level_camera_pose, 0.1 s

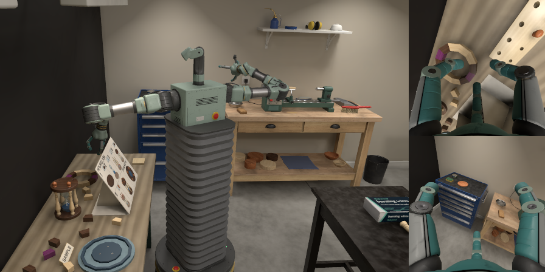R 202 428 2427, -38 19 91, 90 29 32, 142, tips 0 -82 147, 71 41 147, -71 41 147. L -638 858 1878, -26 97 2, 39 9 91, 55, tips 0 36 146, 31 -18 146, -31 -18 147. Base. Camera 1014, 1 37 93, 100 -4 0
R551607857462519591590529532142t500500500i500500500m500500500 L340714719474597502539509591055t500500500i500500500m500500500 B500500500

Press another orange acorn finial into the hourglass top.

L346721733482598502540505591056t500500501
